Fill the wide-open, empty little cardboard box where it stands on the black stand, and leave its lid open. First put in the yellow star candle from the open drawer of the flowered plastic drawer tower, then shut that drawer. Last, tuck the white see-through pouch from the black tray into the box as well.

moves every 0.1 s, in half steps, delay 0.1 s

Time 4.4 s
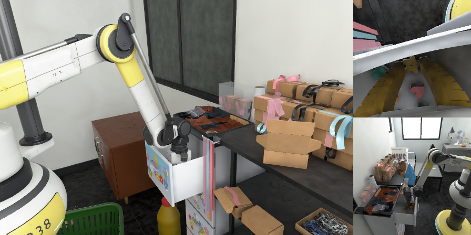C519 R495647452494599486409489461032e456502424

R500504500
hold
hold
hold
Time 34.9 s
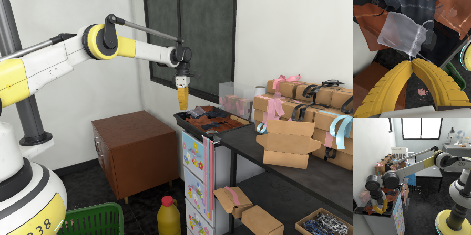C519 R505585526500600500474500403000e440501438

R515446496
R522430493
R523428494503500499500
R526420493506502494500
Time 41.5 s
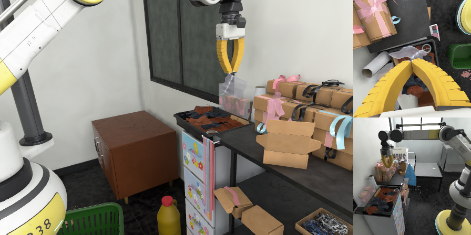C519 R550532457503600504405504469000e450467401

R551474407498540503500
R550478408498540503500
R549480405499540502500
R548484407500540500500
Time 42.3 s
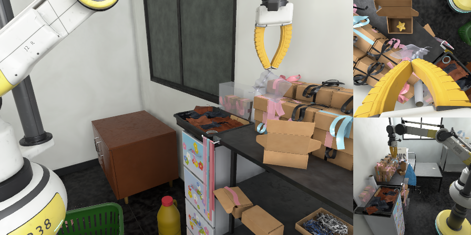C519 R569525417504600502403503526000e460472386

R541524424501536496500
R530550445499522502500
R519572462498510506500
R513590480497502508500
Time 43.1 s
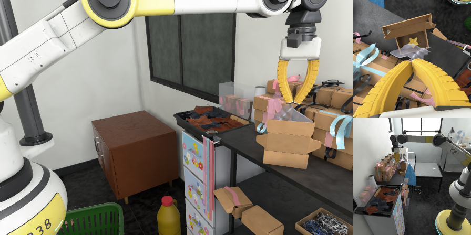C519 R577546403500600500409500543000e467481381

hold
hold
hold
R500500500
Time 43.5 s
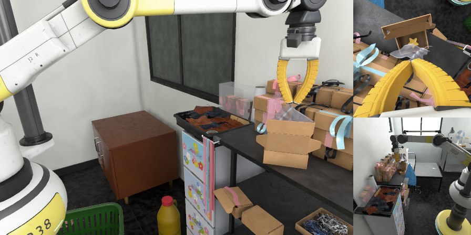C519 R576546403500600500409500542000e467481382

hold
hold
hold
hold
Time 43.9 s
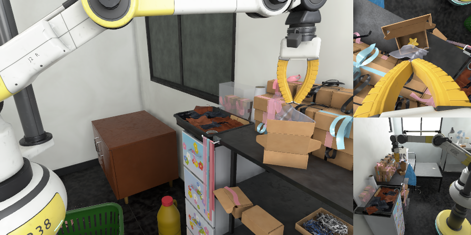C519 R577546403500600500409500542000e467481382

hold
hold
hold
hold
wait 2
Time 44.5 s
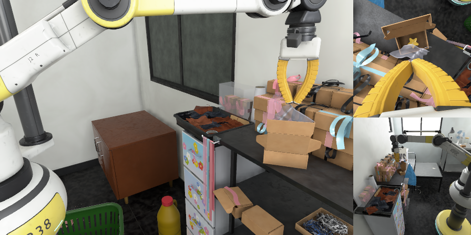C519 R577546403500600500409500542000e467481382

hold
hold
hold
hold
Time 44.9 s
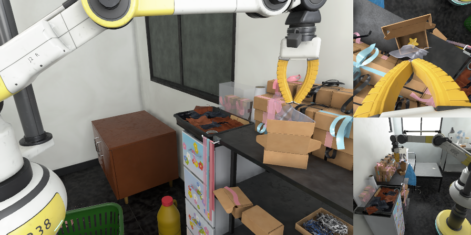C519 R577546403500600500409500542000e467481382

hold
hold
hold
hold
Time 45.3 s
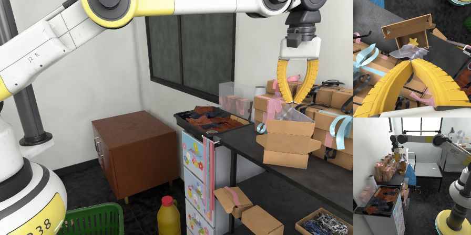C519 R577546403500600500409500542000e467481382

hold
hold
hold
hold
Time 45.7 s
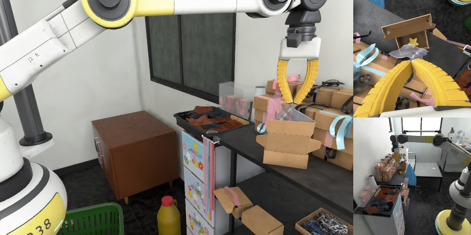C519 R577546403500600500409500542000e467481382

hold
hold
hold
hold
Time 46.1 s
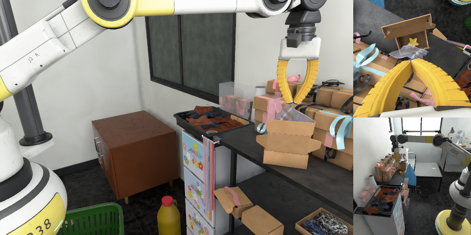C519 R577546403500600500409500542000e467481382

hold
hold
hold
hold
hold
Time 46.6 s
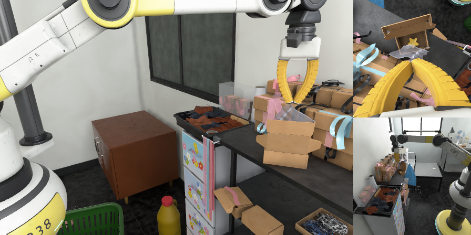C519 R577546403500600500409500542000e467481382

hold
hold
hold
hold
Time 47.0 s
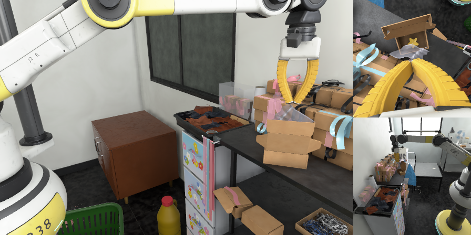C519 R577546403500600500409500542000e467481382

hold
hold
hold
R494522494499484502500
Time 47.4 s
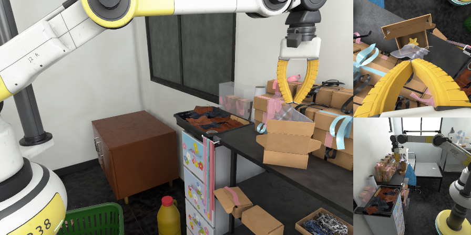C519 R577546403500600500409500542000e467481382

R490544491499470502500
R490554491500470500500
R492556494500476500500
R496556499
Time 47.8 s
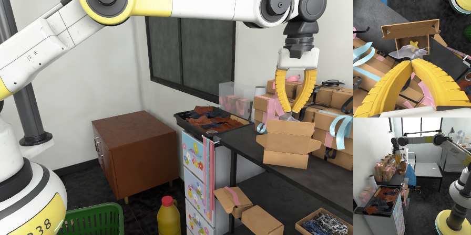C519 R575555402500600500403500526000e466479381

R497556505500496500500
R491550510
R484540513
R480536515
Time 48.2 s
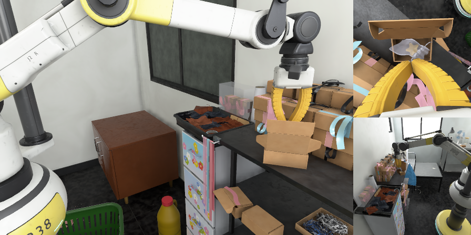C519 R573566403500600500403500522000e466479382

R482536517
R489534517
R494530516499500502513
R499520509
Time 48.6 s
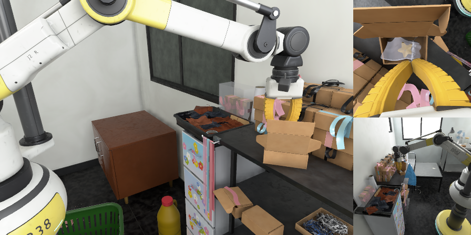C519 R570573406500600500403500523000e466480384

hold
hold
hold
R500500500
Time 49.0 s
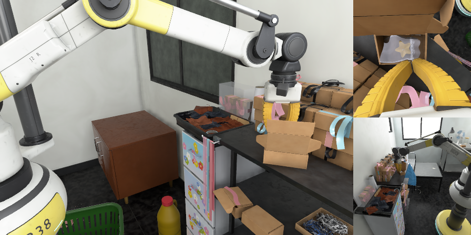C519 R570575407500600499403500522014e466481384

hold
hold
hold
hold
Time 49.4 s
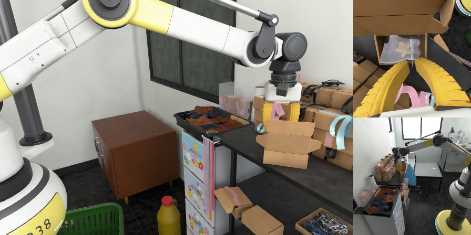C519 R570575407500600500403500522014e466481384

hold
hold
hold
hold
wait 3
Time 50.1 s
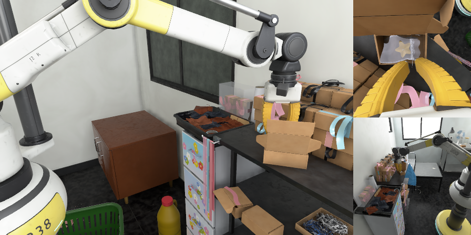C519 R570575407500600500403500522014e466481384

hold
R503476492500500500496
R506458484500500500493
R508472470501500498486
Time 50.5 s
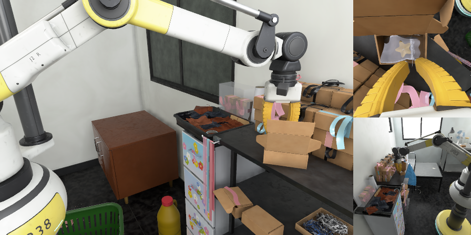C519 R570573406500600499403500522014e466480384

R512502460
R510528471
R505540486
R500546500
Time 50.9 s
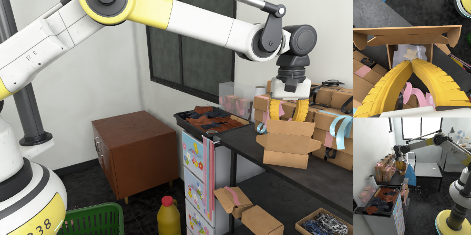C519 R572573400500600500403500522000e467481381

R500544500
R500528500
R499510502
hold
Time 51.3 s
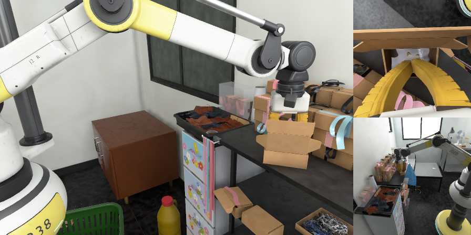C519 R572580400500600500403500522000e468483381

hold
hold
hold
R501466503
R502430508500500500519
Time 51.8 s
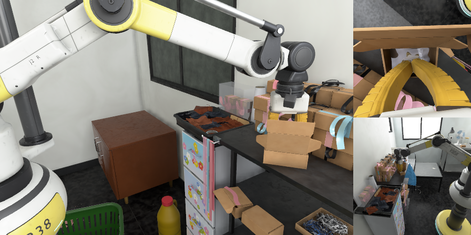C519 R572580400500600500403500522000e468483381

R496408517
R492408523500500500540
R489406531500500500540
R486412532500500500523
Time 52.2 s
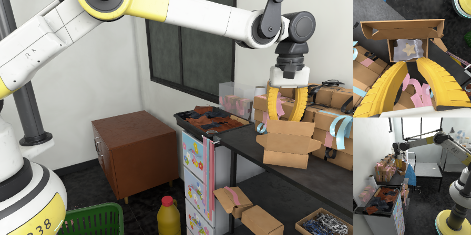C519 R571559405500600500403500522041e464476382

R490442522
hold
R502498501
hold
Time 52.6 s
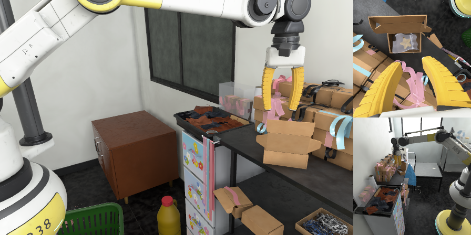C519 R570551407500600500403500522045e462473383

hold
hold
hold
hold
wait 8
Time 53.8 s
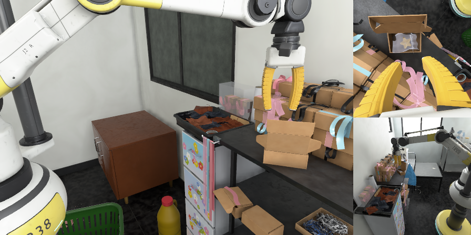C519 R570551407500600500403500522045e462473383

hold
hold
hold
hold
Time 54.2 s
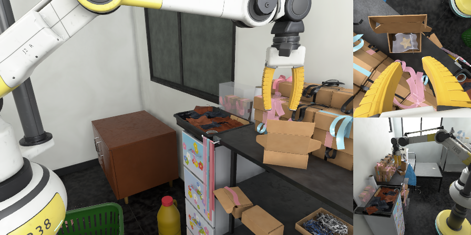C519 R570551407500600500403500522045e462473383

hold
hold
hold
hold
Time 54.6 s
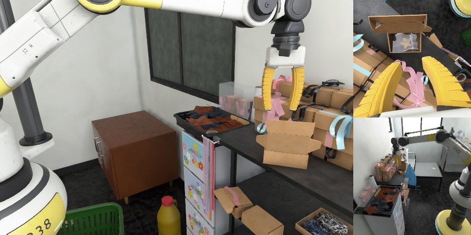C519 R570551407500600500403500522045e462473383

hold
hold
hold
hold
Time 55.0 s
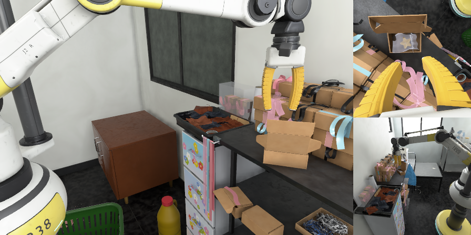C519 R570551407500600500403500522045e462473383

done
